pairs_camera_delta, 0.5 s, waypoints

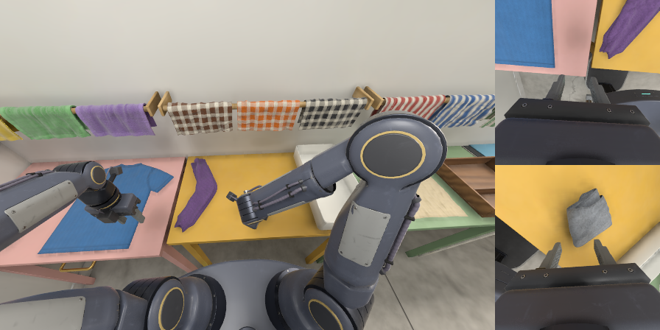R 43 184 648, 15 31 94, 41 -88 23, 63. L -376 177 536, -1 67 75, 100 -4 4, 48. Base. Head -3 49. Camera 691, 0 -66 -75

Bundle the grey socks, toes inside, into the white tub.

R: position x=+1 y=-15 z=-4 rotation rx=-4.7 ry=+6.9 rz=+16.5 grip=+12 | L: position x=+0 y=+0 z=+0 | base forward=+0 left=+0 turn_left=+0.0 | head pan=-0.1 tilt=+0.0
